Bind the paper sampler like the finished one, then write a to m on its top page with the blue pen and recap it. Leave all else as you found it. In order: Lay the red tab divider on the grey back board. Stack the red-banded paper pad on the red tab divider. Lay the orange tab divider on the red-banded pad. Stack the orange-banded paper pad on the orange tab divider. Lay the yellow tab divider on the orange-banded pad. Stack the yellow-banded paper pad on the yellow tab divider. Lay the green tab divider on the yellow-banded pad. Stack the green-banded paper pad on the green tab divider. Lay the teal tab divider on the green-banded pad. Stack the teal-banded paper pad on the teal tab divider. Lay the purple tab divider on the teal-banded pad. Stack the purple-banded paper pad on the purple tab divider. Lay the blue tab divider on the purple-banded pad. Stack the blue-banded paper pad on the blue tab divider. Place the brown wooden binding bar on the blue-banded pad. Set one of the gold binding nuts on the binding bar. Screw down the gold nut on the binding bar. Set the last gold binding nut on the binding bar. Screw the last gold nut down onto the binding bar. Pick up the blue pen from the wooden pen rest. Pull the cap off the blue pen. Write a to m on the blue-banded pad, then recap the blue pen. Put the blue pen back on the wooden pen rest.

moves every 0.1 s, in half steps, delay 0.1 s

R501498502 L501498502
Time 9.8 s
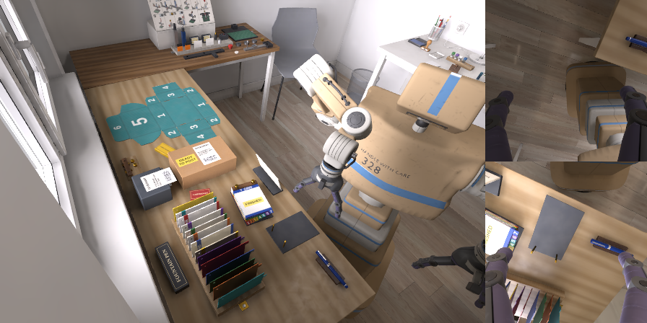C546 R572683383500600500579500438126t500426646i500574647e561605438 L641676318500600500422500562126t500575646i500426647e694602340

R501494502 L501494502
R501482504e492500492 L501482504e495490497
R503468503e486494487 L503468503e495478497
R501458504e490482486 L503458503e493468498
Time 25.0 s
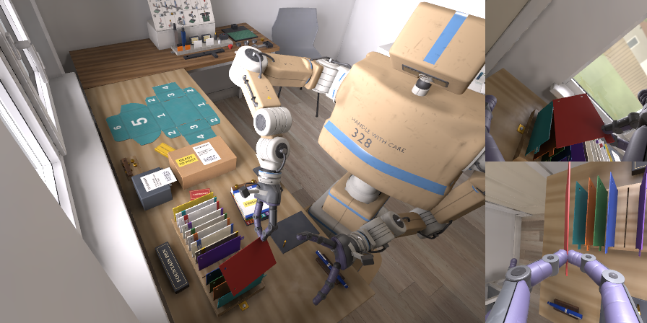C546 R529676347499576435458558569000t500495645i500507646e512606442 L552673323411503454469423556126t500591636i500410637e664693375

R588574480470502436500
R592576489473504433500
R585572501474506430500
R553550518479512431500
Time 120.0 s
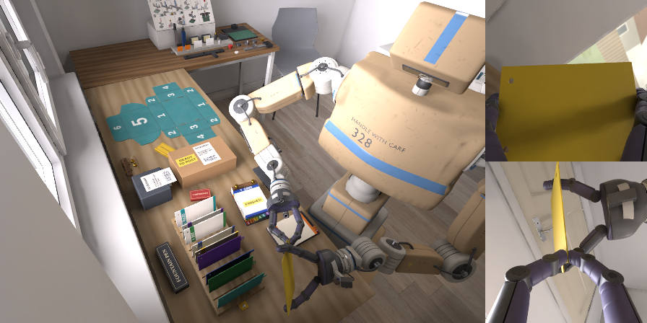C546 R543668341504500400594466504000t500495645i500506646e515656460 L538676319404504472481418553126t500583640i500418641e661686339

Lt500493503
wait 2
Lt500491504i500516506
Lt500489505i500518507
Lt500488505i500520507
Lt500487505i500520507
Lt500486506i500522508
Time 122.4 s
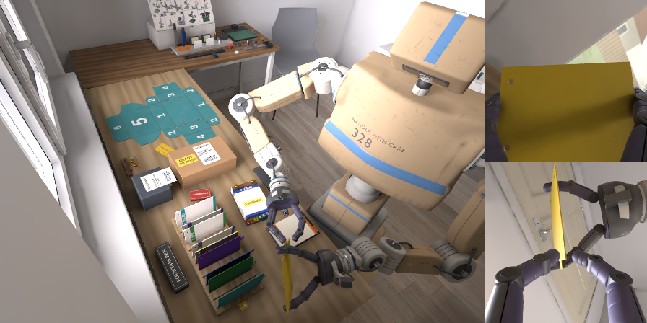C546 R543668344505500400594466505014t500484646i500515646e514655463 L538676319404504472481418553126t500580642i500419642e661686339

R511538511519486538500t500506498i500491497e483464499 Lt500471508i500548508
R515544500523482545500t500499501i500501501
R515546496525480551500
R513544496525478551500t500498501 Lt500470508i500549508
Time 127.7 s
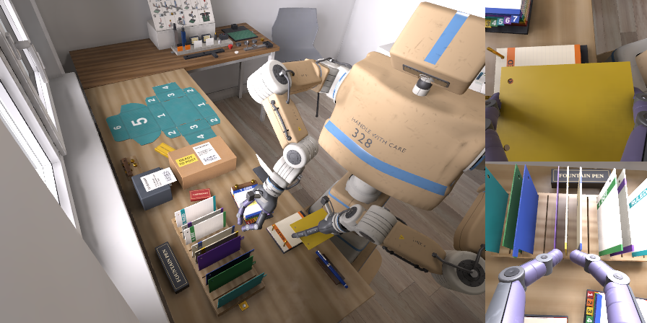C546 R515698369451582471449500586008t500488646i500512646e527603420 L576716382474586543587501550126t500579642i500419642e636656320

R481526493498500501500e481542507 L439500527501498502500t500471508i500550509
R486520494e488532503 L443504512
R493512496e494520502 L454506500501500502500
L476508494
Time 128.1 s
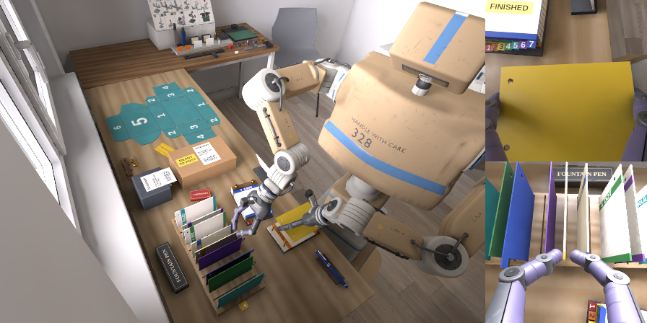C546 R511703367451582471449500586008t500488646i500512646e524609421 L564717387473586544586502551126t500580642i500420642e627654328

R502500499t500505500i500496500 L491510496
L498510499
Rt500505500i500496500 L502510499
Rt500504500i500496500 L502510499
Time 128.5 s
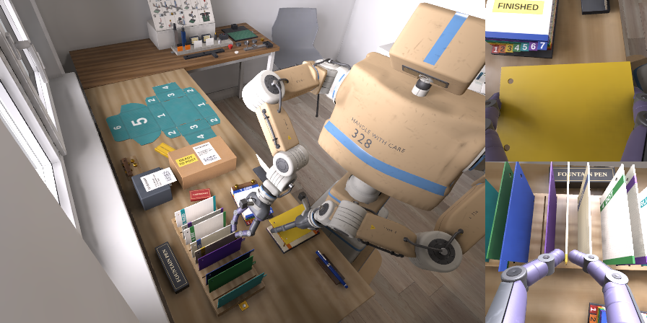C546 R511704367450582471449500586002t500491646i500509646e524610421 L560719387472586544586502550126t500580642i500420642e625655330

Rt500506497i500492496 L502510499
Rt500516491i500477487 L502508499
Rt500525483i500465475 L502508499
Rt500527482i500463473 L502504501
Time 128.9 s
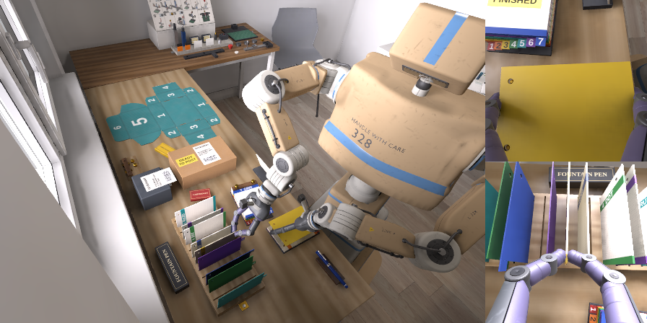C546 R511704367450582471449500586000t500493646i500507646e524610421 L560722386472585544586502550126t500580642i500420642e626656330

Rt500526483 L502500501
Rt500525484
hold
Ri500464474
L502504501
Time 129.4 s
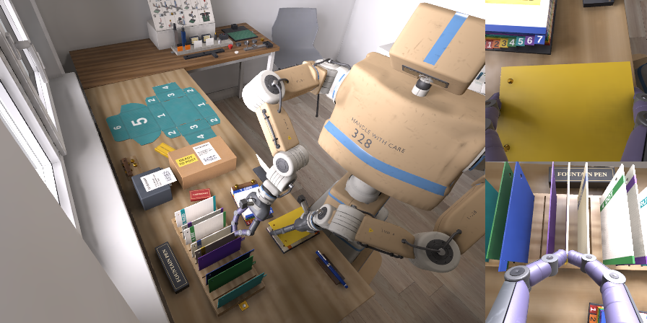C546 R511704367450582471450500586000t500494645i500507645e524610421 L560723386472586544586502550126t500580642i500420642e626656331

L502510501t500478507i500538509
L502510501t500493503i500512505
L502510499500498500500t500501499i500499499
Lt500503498i500497498
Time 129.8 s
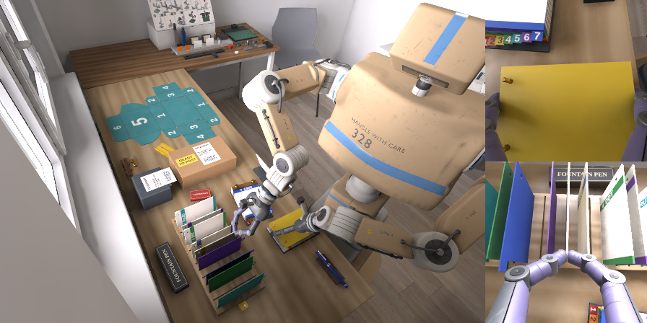C546 R511704367450582471449500586000t500494645i500507645e524610421 L560725387472586544586502551126t500581641i500418641e626657331

Lt500504497i500496497
Lt500510493i500491494
Lt500510494i500491494
Lt500505497i500496498
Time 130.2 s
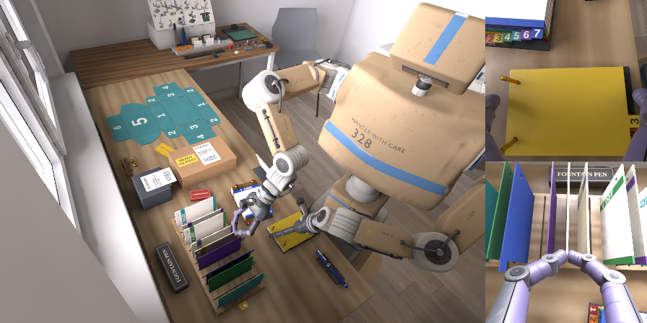C546 R511704367450582471449500586000t500494645i500507645e524610421 L560726386472586544586502551126t500590635i500410636e627658331

R501498502 L502494501
R502486501 L502480501t500499501
R502466501 L500462500t500499501
R509432504t500520488i500469481 L495442491505496503500
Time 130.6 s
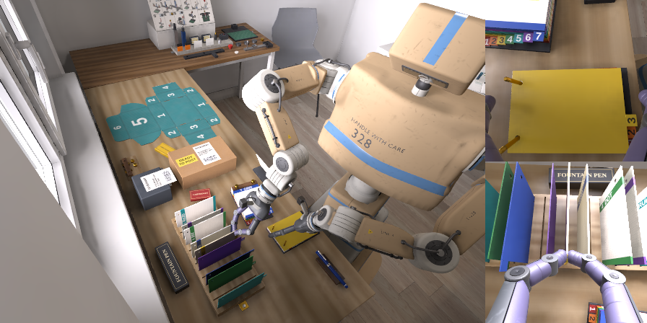C546 R511701367451582471449500586000t500494645i500507645e524608422 L560722386472586543586502551126t500591635i500410636e626656330

R517404508t500515492i500477487 L490428478514492506500
R520386511t500512494i500481490 L479428454526484511500
R522384511500500500500t500515492i500476487e518416526 L469432432536476517500e554504448
R523414502496496495500t500518490i500473484e512436530 L465434420541472522500e567512450
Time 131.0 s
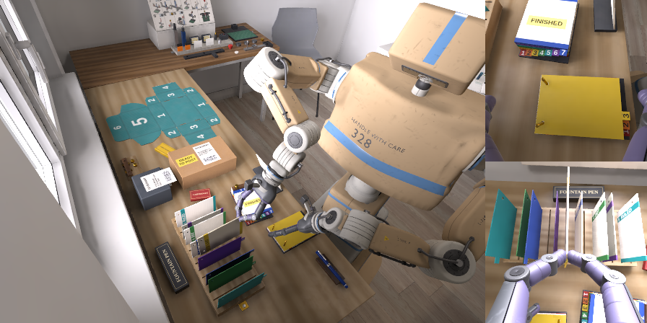C546 R514681368451582470449501586000t500494645i500507645e525597426 L556709379463577552581500559126t500590635i500410636e630655324

R525450491488492487500t500521488i500469481 L466434416542470526500
R535466476475484470500t500523485i500466477 L471436417540470526500
R547466466462474454500t500518490i500473484 L474436414541470528500
R556480478461466449500 L476438415539472529500
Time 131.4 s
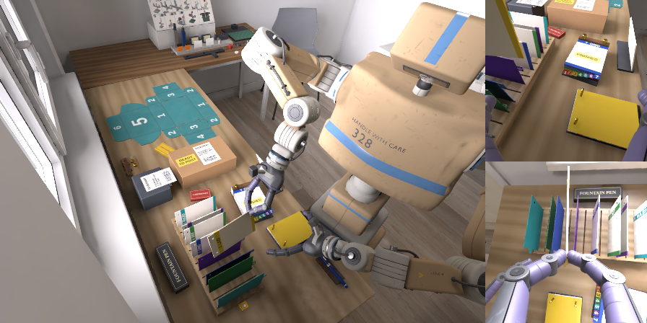C546 R521670364468583455443521580000t500494645i500507645e522588436 L548694361438551560567493574126t500590635i500410636e644658315

R562496497465462448500t500521488i500470481 L481442416535472530500
R563502511470462450500t500523486i500466478 L486452429528476525500
R561502516476468459500t500526484i500463474 L494466448519482517500
R539500512485480477500 L497480474511490509500
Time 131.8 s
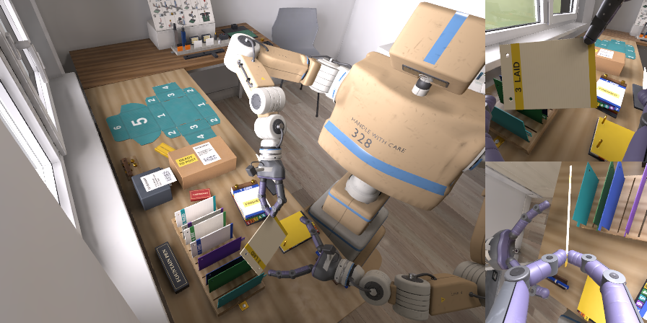C546 R535670363512574434440559555000t500494645i500507645e509602458 L544682344421524556554486583126t500590635i500410636e654664314

R516498504493492491500
R504498501t500523486i500466477
R502500501499500498500t500518490i500473484 L502498501501500502500
Rt500512494i500481491
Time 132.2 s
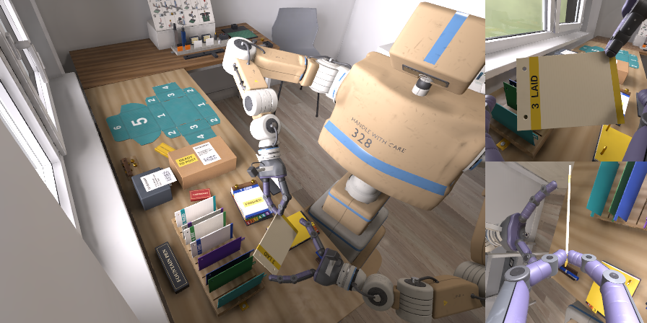C546 R538670364521570431442565548000t500494645i500507645e507607464 L543681342418520554552484584126t500590635i500410636e656665315

Rt500511495i500483492
L501498504
Ri500482491 L494502510504500499500
L484508517506500498500
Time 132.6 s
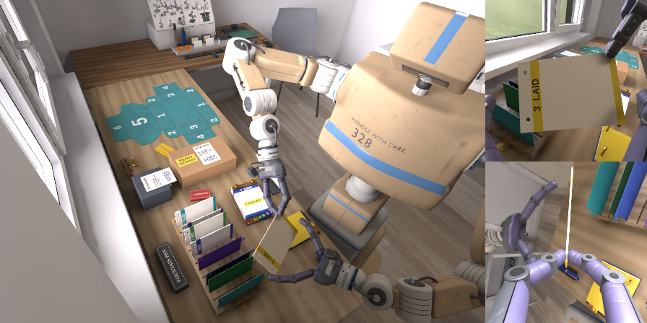C546 R538670364521570431442565548000t500493646i500507646e507608464 L543681343418519554552484584126t500590635i500410636e656666315

L472512525506500498500
L466512528506500498500
L470508525
L480504518
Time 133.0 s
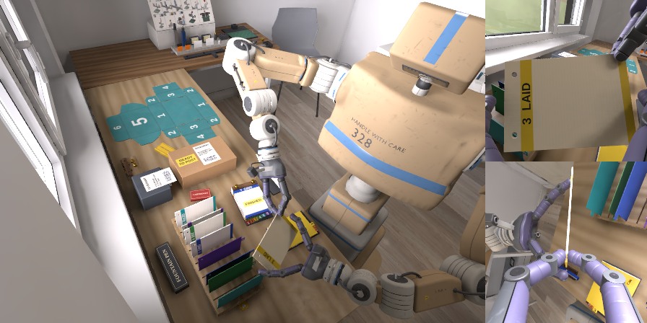C546 R538670364521570431442565548000t500493646i500507646e507608464 L535684348419517556552480583126t500590635i500410636e648666319

L492500508
hold
hold
Lt500489508i500512508
hold
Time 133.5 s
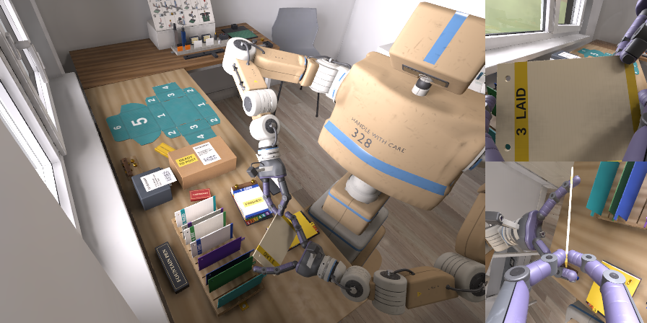C546 R538670364521570431442565548000t500493646i500507646e507608464 L534684349419518555552480583126t500590636i500410636e647666320

Lt500489507i500512508
L502496501502500499500t500500499i500501500
Lt500498500i500506502
Lt500495502i500512504
